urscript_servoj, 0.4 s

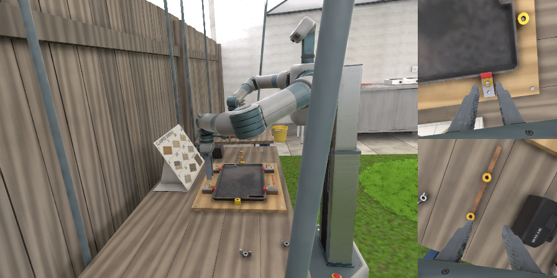R joints 88 59 -108 126 -103 75 -36, 469 -300 891, 1 0 -100, 96 27 1, 60. L joints 76 55 -90 114 78 -82 60, 534 302 889, 0 0 -100, -1 100 0, 34. Torso joints 751. Base. Camera 299 1376 1372, 20 -94 -27, -98 -18 -8
servoj([1.5329, 1.0248, -1.8840, 2.1964, -1.8040, 1.3025, -0.6342]) # right
rq_move(136) # right
servoj([1.3199, 0.9640, -1.5677, 1.9845, 1.3574, -1.4383, 1.0462]) # left
rq_move(188) # left
set_torso([0.751])
set_base([0.000, 0.000, 0.0000])

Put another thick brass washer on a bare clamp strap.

servoj([1.4184, 1.0951, -1.9233, 2.2468, -1.9518, 1.2422, -0.3276]) # right
servoj([1.3212, 0.9625, -1.5671, 1.9822, 1.3606, -1.4410, 1.0445]) # left
rq_move(187) # left
set_base([0.000, 0.000, -0.0003])
